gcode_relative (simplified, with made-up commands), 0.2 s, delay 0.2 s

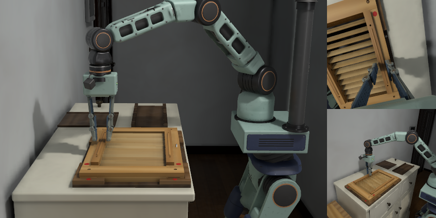R 555 303 62, 0 1 -100, 100 0 0, 29. Base. Camera 389 1626 480, -1 -97 -25, -100 1 1

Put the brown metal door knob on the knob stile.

G91 G1 X4.1 Y-32.3 Z4.3 A-0.2 B0.1 C2.5 S40.0
